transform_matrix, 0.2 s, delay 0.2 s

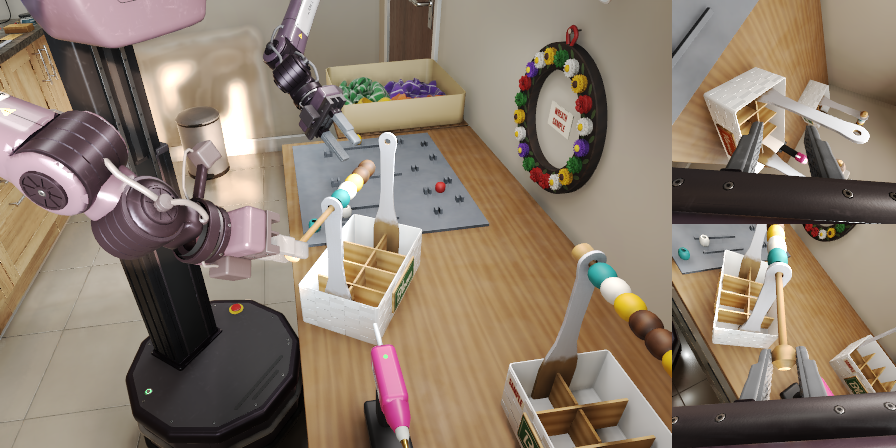R 549 -228 271, 24 74 -63, 88 10 46, 23. L 400 166 211, 80 -26 -54, 55 -1 83, 42. Base. Camera 874 -604 656, -46 68 -57, 85 53 -5
right matrix: -0.405 0.884 0.235 0.549 0.661 0.105 0.743 -0.228 0.632 0.456 -0.626 0.271; gripper: 0.023
left matrix: 0.224 0.552 0.803 0.400 0.965 -0.011 -0.262 0.166 -0.136 0.833 -0.536 0.211; gripper: 0.042
base: 0.000 0.000 0.000

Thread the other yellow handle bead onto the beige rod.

right matrix: -0.404 0.884 0.235 0.548 0.659 0.103 0.745 -0.228 0.634 0.456 -0.624 0.271; gripper: 0.013
left matrix: -0.017 0.841 0.541 0.346 0.999 0.029 -0.013 0.263 -0.027 0.540 -0.841 0.161
